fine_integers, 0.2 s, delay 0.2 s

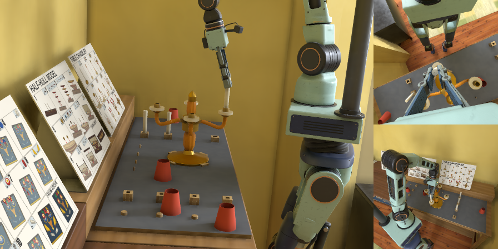R 327 -20 1103, -30 -3 -95, -10 99 0, 14. Base. Camera 8 1759 1418, 24 -94 -26, -96 -26 6
32684,-1973,110327,1442,-28341,249,1445,0,0,0

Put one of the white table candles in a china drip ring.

32690,-1970,109939,1437,-28345,244,835,-20,-6,0
